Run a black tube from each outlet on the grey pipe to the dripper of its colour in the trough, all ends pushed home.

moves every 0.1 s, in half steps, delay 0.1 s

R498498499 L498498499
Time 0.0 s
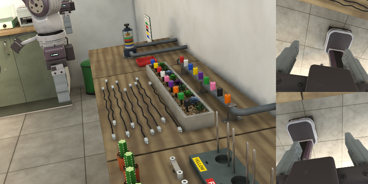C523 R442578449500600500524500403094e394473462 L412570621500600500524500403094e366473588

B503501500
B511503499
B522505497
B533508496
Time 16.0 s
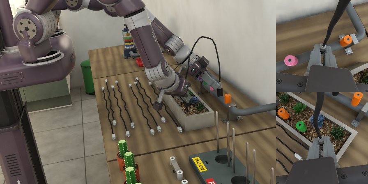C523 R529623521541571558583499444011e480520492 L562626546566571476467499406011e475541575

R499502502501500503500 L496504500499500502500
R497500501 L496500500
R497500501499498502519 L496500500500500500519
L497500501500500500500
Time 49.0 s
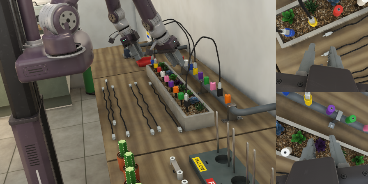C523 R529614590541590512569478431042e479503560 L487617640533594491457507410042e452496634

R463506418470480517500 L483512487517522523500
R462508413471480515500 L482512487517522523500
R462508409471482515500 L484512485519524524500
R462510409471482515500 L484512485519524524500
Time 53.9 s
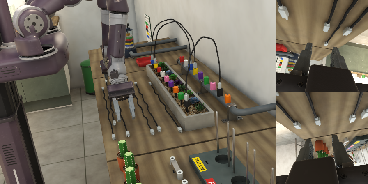C523 R474636512513571431598500518042e474526556 L449636636487571569402500481042e457526595

R497504497498498499500
hold
L498498499
hold
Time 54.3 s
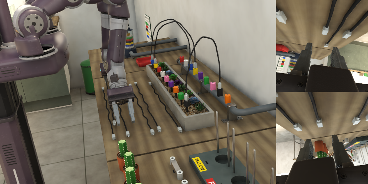C523 R474636511513571430598500518042e474528556 L449637636487571569402500482042e457527595

hold
R497498501
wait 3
R498506499500500500483 L500506500500500500483
R498514499 L502516501
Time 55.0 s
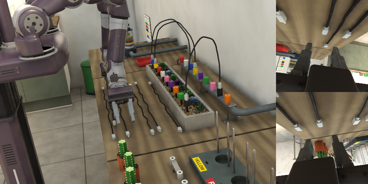C523 R473636512513571430598500518042e474528557 L449637636487571569402500482039e457527595

R499526497 L504526500
R501534498 L504534500
R499532497 L503532499500502500500
R498526499 L500526500
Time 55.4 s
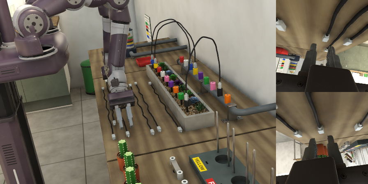C523 R474643511513570430598500518025e474535556 L450644636487571570402500482025e458534595

R498518499502500501500 L498518499
R497510501 L498510499
L498504499
R498500499
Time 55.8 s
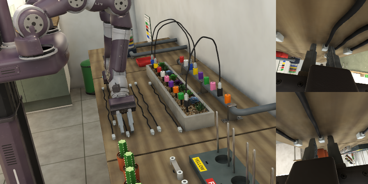C523 R474646511513571431598500518025e475537556 L450647636487571570402500482025e458537595

hold
hold
R497498501500500500475 L498498499500500500475
hold
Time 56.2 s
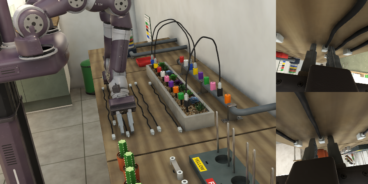C523 R474646511513571431598500518016e475537556 L450647636487571570402500482025e458537595

hold
hold
hold
hold
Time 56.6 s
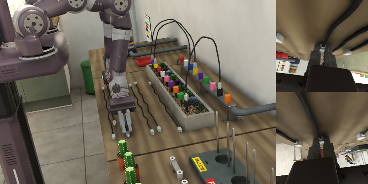C523 R474646511513571431598500518011e475537556 L450647636487571570402500482011e458537595

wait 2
L497496501
R502488501503500499500 L499488504496500499500
R506476502510500497500 L499476504491500496500
R509462504519500494500 L500460506482498495500
R514452508528502494500 L499450508477498493500
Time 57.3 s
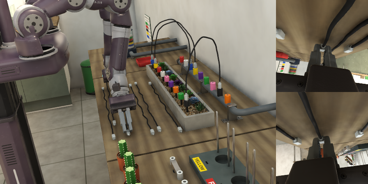C523 R475643511514574434598498518011e475530553 L450644636489574566402500482011e458529599

R521450512533504493500 L503448510471498491500
R529452515536504490500 L505450510467498490500
R533458519537504488500 L507454511468498488500
R537460520537506488500 L509456510469496486500
